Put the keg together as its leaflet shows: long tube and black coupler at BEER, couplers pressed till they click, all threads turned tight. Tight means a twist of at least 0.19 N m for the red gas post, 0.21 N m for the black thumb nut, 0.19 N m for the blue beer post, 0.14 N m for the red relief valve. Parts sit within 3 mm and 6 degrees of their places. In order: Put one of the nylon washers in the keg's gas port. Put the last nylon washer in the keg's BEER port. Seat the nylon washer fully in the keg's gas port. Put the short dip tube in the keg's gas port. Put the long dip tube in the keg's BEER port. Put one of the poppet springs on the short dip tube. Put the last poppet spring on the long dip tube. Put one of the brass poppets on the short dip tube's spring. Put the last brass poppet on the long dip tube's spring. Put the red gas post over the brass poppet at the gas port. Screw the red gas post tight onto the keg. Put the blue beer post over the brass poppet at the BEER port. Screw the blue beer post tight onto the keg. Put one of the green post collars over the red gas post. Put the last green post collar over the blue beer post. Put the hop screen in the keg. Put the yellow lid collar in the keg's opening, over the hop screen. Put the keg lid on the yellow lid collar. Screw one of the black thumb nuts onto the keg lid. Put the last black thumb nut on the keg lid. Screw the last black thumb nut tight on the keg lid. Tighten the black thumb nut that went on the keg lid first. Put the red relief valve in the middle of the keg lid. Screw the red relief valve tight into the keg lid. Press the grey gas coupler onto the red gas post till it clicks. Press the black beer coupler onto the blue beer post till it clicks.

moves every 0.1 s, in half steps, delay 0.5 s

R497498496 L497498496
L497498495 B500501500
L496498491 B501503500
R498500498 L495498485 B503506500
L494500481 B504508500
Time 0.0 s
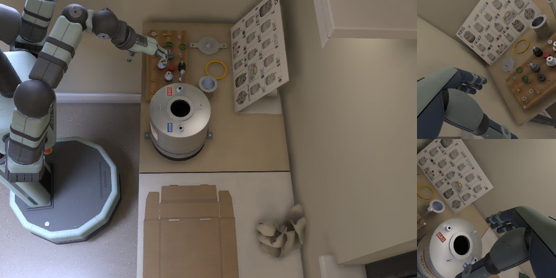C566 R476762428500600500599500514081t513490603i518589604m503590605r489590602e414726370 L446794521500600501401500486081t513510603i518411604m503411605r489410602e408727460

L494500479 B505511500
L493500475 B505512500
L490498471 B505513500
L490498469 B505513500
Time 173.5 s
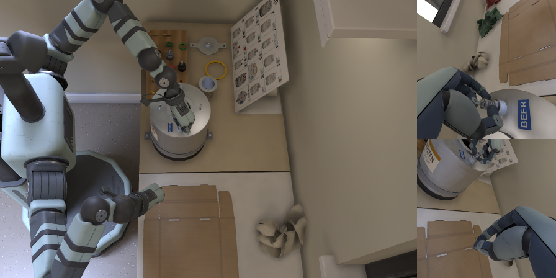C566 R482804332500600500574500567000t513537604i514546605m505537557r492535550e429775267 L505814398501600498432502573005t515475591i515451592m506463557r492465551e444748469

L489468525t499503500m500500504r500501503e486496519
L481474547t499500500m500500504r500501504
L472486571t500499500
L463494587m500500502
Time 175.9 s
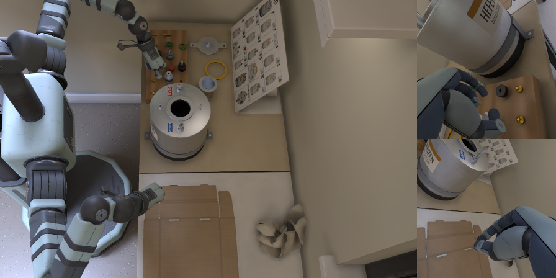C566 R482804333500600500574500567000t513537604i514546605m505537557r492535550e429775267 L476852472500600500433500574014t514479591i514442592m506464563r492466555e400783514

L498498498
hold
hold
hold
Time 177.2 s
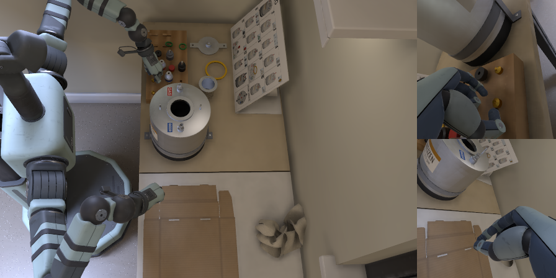C566 R482804333500600500574501567000t513537604i514546605m505537557r492535550e429775267 L475863475500600500433500574014t514479591i514442592m506464563r492466555e401785514

L500516498
L500514498
L500510498
hold
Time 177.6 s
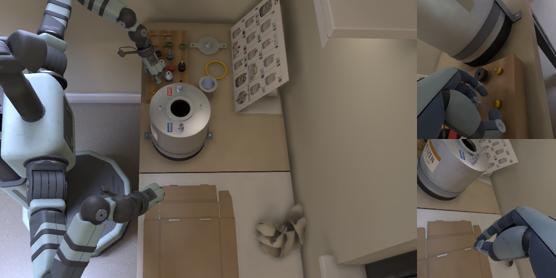C566 R482804333500600500574500567000t513537604i514546605m505537557r492535550e429775267 L475864474500600500433500574014t514479591i514442592m506464563r492466555e402785514

hold
Lt500499500i500501500
Lt500495500i500504500
L496502501500502500500
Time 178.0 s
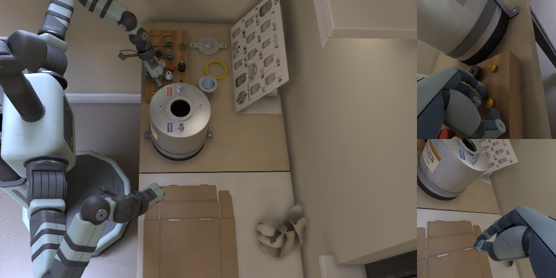C566 R482804333500600500574501567000t513537604i514546605m505537557r492535550e429775267 L476868474501600500433500574014t514479591i514442591m506464563r492466555e404785513

Li500504501
L498500500500502500500i500504501
L498500500i500504500
L498500500500502500500t501498500i501505500
Lt500503500i500505500
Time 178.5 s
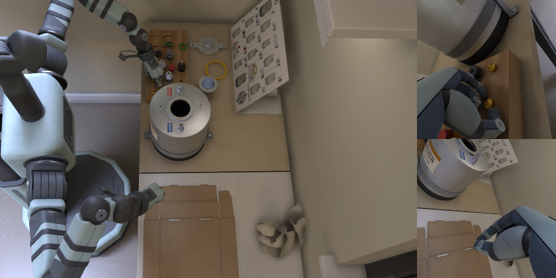C566 R482804333500600500574500567000t513537604i514546605m505537557r492535550e429775267 L476868474501600500433500574011t514477590i514444591m506464563r492466555e404785513

L498502500500502500500t500501500i500500501
Lt500498499i500501499m500500499
L496500501500502502500t500495498i500501499m500500497r500500498
hold
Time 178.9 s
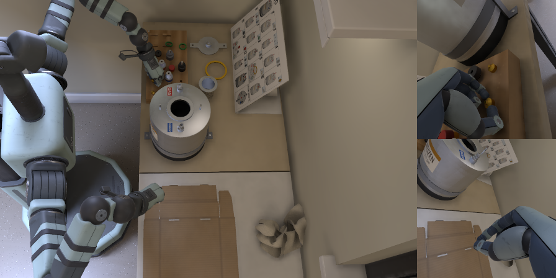C566 R482804333500600500574500567000t513537604i514546605m505537557r492535550e429775267 L476868474501600500434501575006t514474590i515449591m506464563r492466555e404785513

L498500500500502500500t501496499i501503499m500500497r500500497
Lm500500497
Lr500500498
L498496500i500504499m500500497r500500498
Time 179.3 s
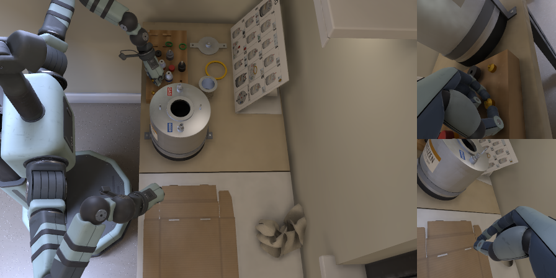C566 R482804333500600500574500567000t513537604i514546605m505537557r492535550e429775267 L475868474500600500435500576005t514474590i515451591m506464561r492466555e404785513

L498488500r500500498
L498476498
L500460498t500496499m500499498r500499498
L502448498
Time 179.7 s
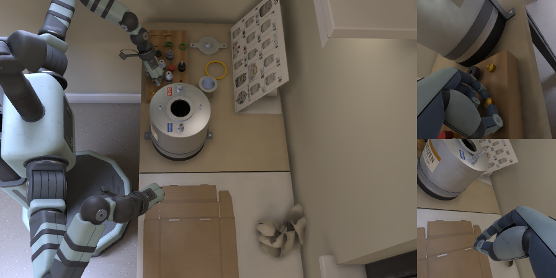C566 R482804333500600500574501567000t513537604i514546605m505537557r492535550e429775267 L475868474500600500436500577004t515473590i516451591m506464558r492466552e405785513

L504438491502500500500
L507430486
L514420479500498500500i501504498r500499499
L520412469
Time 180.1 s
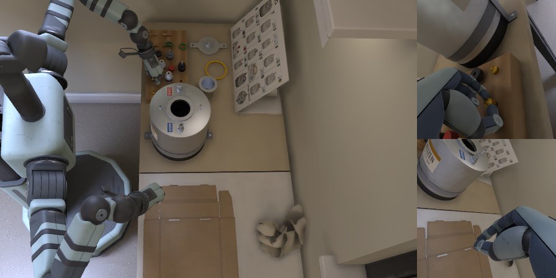C566 R482804333500600500574501567000t513537604i514546605m505537557r492535550e429775267 L475865474500600500436500577004t515473590i515451592m506463556r492466550e403785513

L527408462500498502500
L530408457502498502500
L533410452
L535412450500498500500
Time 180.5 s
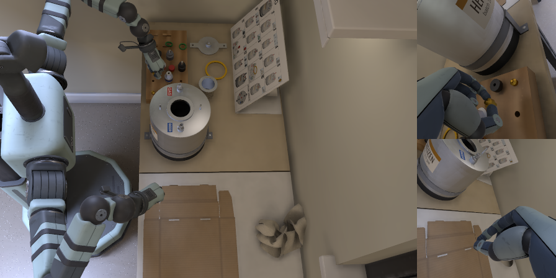C566 R482804333500600500574500567000t513537604i514546605m505537557r492535550e429775267 L477850472501600500436500576004t514473590i515451592m506462554r492465549e402781513

L535414450e538448466
L537414450500498500500e539450461
L540418445500498500500
L543426440500498500500
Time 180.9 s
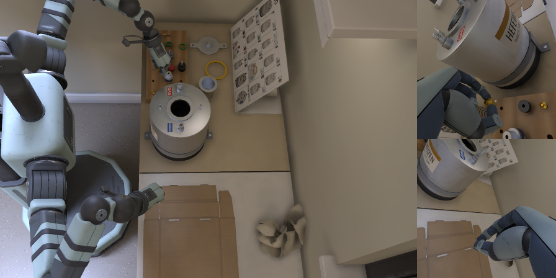C566 R482804333500600500574501567000t513537604i514546605m505537557r492535550e429775267 L484830463500600500434500576004t514473590i516451592m506462554r492465548e407770510

L544448438
L544474438
L532504457
L516522478
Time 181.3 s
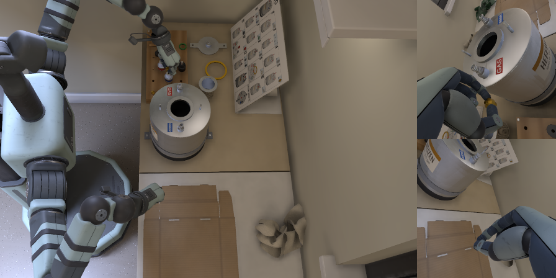C566 R482804333500600500574501567000t513537604i514546605m505537557r492535550e429775267 L494809450500600500433500574004t514473590i516451592m506462554r492465548e417755499

L503516493
L498504500
hold
hold
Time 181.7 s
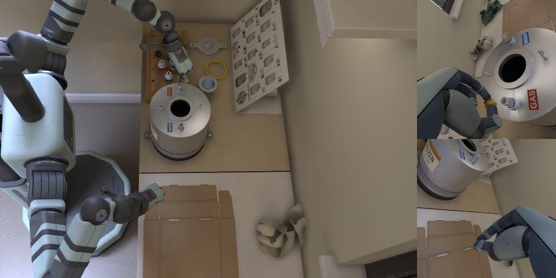C566 R483804332500600500574500567000t513537604i514546605m505537557r492535550e429775267 L503803438499600500433499574004t514473590i516451592m506462554r492465548e427749489

hold
hold
hold
hold
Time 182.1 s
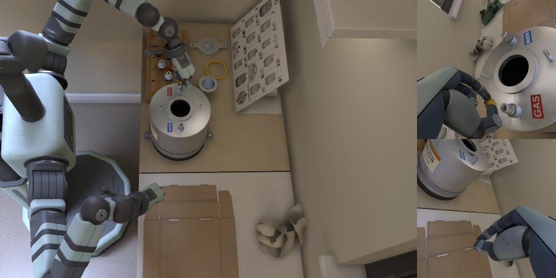C566 R482804333500600500574500567000t513537604i514546605m505537557r492535550e429775267 L504805437500600500433500574004t514473590i516451592m506462554r492465548e428749489

L496500501
L496502501
L496504501
L496506501500500498500
L494506501
L494506501500500498500
L494506501499500496500
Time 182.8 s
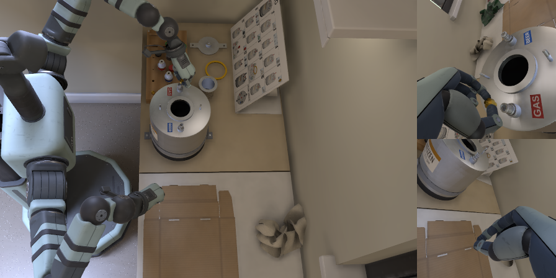C566 R482804333500600500574500567000t513537604i514546605m505537557r492535550e429775267 L504805437500600500433500574004t514473590i516451592m506462554r492465548e428749489

L496506501
L496506501
L498506500
L498504500
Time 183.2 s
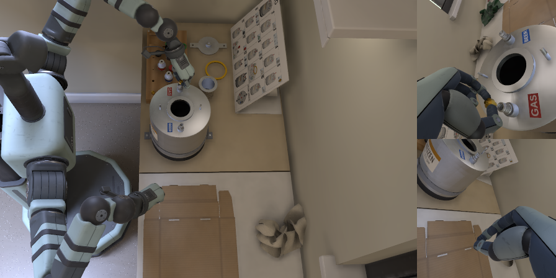C566 R482804333500600500574500567000t513537604i514546605m505537557r492535550e429775267 L503807437501600500433501574004t514473590i516451592m506462554r492465548e427750490

L498502500
L496502501
L498502502
L498502502
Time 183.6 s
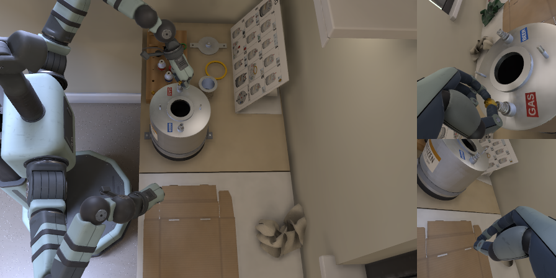C566 R482804333500600500574500567000t513537604i514546605m505537557r492535550e429775267 L503808437502600500433502574004t514473590i516451592m506462554r492465548e427751491

L498504500
L498506500
L498504500
L496502501
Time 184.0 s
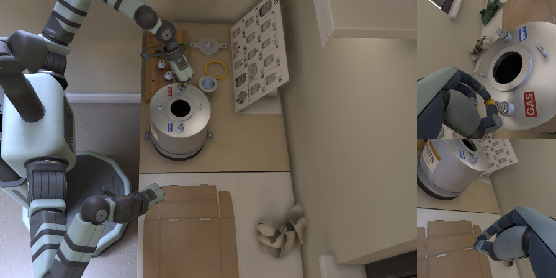C566 R482804333500600500574500567000t513537604i514546605m505537557r492535550e429775267 L503809437502600500433502574004t514473590i516451592m506462554r492465548e427751491

hold
L498500500
hold
hold
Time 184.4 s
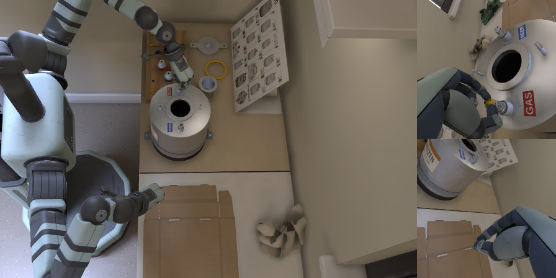C566 R482804333500600500574500567000t513537604i514546605m505537557r492535550e429775267 L503810437502600500433501574004t514473590i516451592m506462554r492465548e427752491

hold
hold
hold
L498500500500498500500t500497499
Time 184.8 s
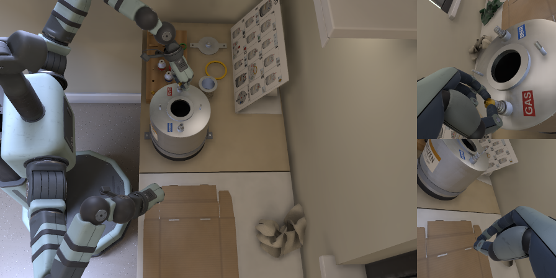C566 R482804333500600500574500567000t513537604i514546605m505537557r492535550e429775267 L503811437502600500433502574004t514473590i516451592m506462554r492465548e428752491

Lt500499500i500501500
L496500501500498500500t500501500i500499500
hold
L498500502500498500500t500501500i500499500
L498498502t500501500i500499500
L498484500500498500500t500504500i500497500
L495472503t500506500i499493500m500501502r500501502
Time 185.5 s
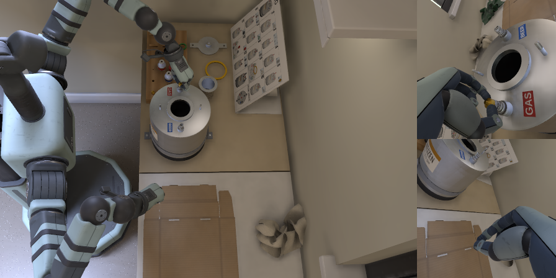C566 R482804333500600500574500567000t513537604i514546605m505537557r492535550e429775267 L503811437502600500432502574005t514474590i515451592m506462554r492465548e427752491

L482470512500502500500t500504500m500501505r500501504
L468476525500508500500t500501500m500501506r500501505
L451498541500516500500m500500505r500501505e463520536
L441524551500524500500m500500503
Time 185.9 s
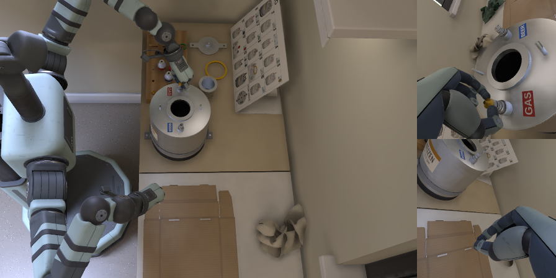C566 R482804333500600500574500567000t513537604i514546605m505537557r492535550e429775267 L503810437502600500431501573007t514475590i515449592m506462554r492465548e427751491

L440542553498530500500m500500502r500500502
L441550549500534502500r500500501
L446556544500536502500r500500501
L452560536500536502500
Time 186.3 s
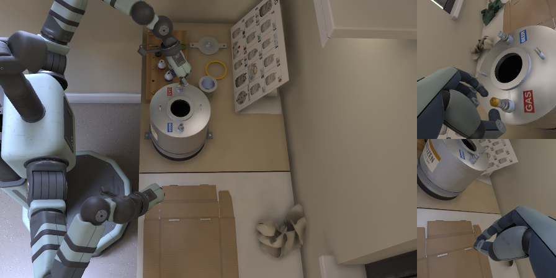C566 R482804332500600500574500567000t513537604i514546605m505537557r492535550e429775267 L499805440502600500434501575014t514479590i515443592m506464559r492466552e421752495

L461566530500536502500
L470572525500536500500
L479578517500536500500
L482584512500536502500
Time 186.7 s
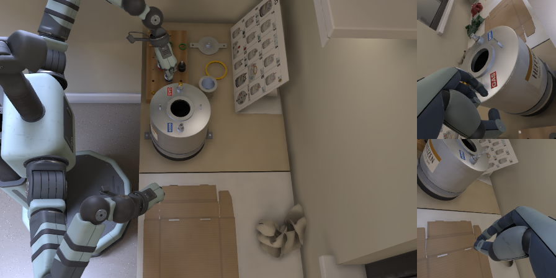C566 R482804333500600500574500567000t513537604i514546605m505537557r492535550e429775267 L486815451501600500453501588013t514479590i514442592m506464562r492466555e413760504

L488588509500536502500
L491590506500534500500
L495588503500530500500e554526487
L496580501500524500500
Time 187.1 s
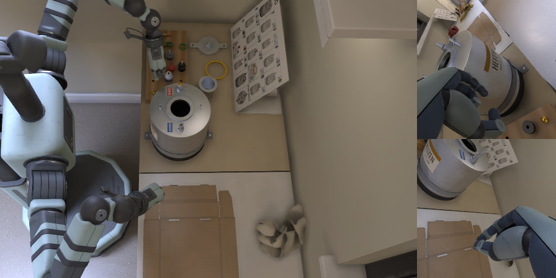C566 R482804333500600500574500567000t513537604i514546605m505537557r492535550e429775267 L478830458501600499479501598013t514479590i514442592m506464562r492466555e414765506

L498562498500514498500
L498542498
L498520500
L498506500
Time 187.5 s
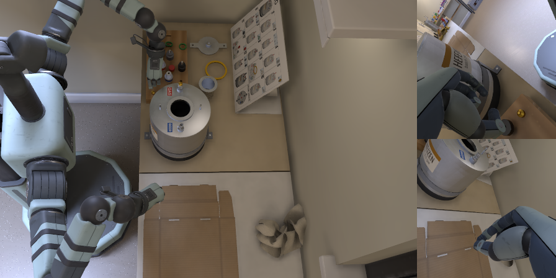C566 R483804333500600500574501567000t513537604i514546605m505537557r492535550e429775267 L476850459500600500505500600013t514479590i514442592m506464562r492466555e425769503

hold
hold
hold
L500506500
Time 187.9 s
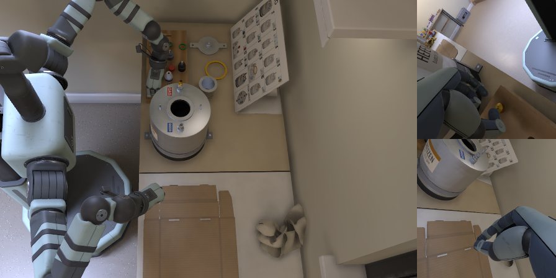C566 R483804333500600500574501567000t513537604i514546605m505537557r492535550e429775267 L476862459500600500514500599013t514479590i514442592m506464562r492466555e429772502

L500514502
L500516502
L500514502
L500512500
L500508500500500500500
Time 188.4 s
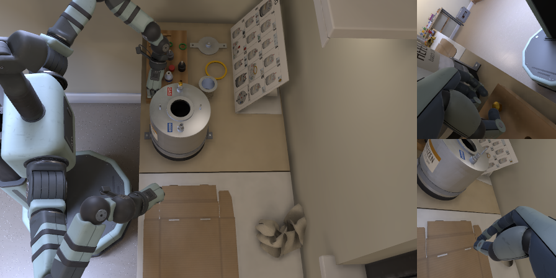C566 R482804333500600500574500567000t513537604i514546605m505537557r492535550e429775267 L476863459500600500514500599013t514479590i514442592m506464562r492466555e430773502

hold
hold
hold
L498500500t500497500i500504500
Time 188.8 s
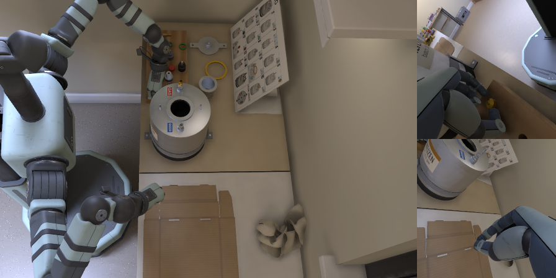C566 R482804333500600500574500567000t513537604i514546605m505537557r492535550e429775267 L476867460500600500513500599013t514479590i514442592m506464562r492466555e431774501

L498502500t500495500i500505500
L498502500500502500500i500505500
L498502500i500505500
L498502500500502500500i500505500
L498502500500502500500t500498500
Lt500502500i500500501
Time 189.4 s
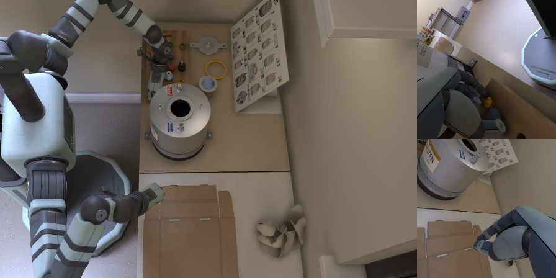C566 R482804333500600500574500567000t513537604i514546605m505537557r492535550e429775267 L477868460500600500514500599011t514478590i514444592m506464562r492466555e432775501

L496500503500502500500t500499499i500501499r500500499
Lt501498498i501503498m500500497r500500497
L498502502500502500500
Lt501497499i501504499
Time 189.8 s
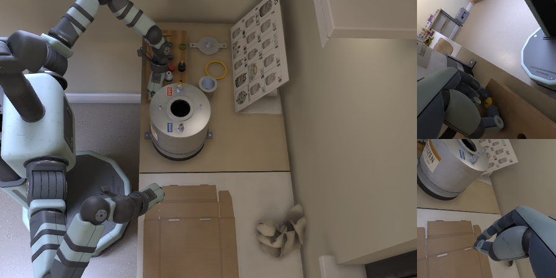C566 R482804333500600500574500567000t513537604i514546605m505537557r492535550e429775267 L477868459500600500515500599005t514474590i515450591m506464562r492466555e433775501

Lm500500497r500500498
Lr500500498
Lm500500497r500500498
Lr500500498
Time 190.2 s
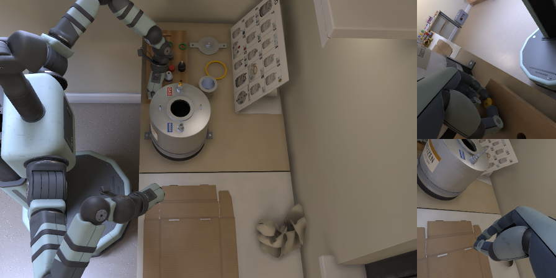C566 R483804333500600500574500567000t513537604i514546605m505537557r492535550e429775267 L476868460500600500516500599004t514474590i515450591m506464560r492466553e433775500

L498494500m500500498r500499498
L498482502m500499498
L498468502
L496454501t500496499i500505498r500499499
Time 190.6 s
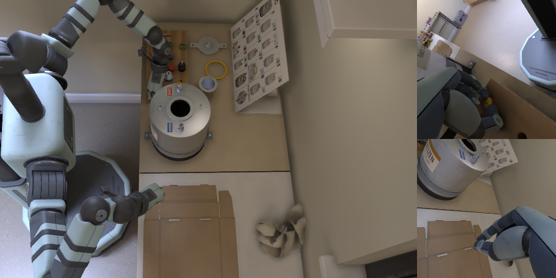C566 R482804333500600500574500567000t513537604i514546605m505537557r492535550e429775267 L476868460500600500517500599004t515474590i516450591m506464557r492466551e433775500

L496442499
L498432498
L501420496
L503408493502500502500i501503499
